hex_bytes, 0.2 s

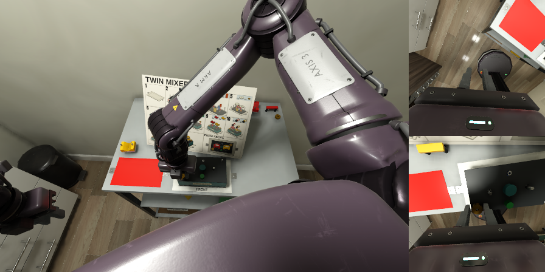R -81 606 226, 0 100 0, 100 0 -8, 30. L -390 495 71, 0 100 0, 91 0 41, 24. Base. Head -24 57. Camera 686, 0 84 54, 100 0 0

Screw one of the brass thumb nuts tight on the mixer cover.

7FE8057F57F27FE7F6B91800800800800800800C75800800800800800
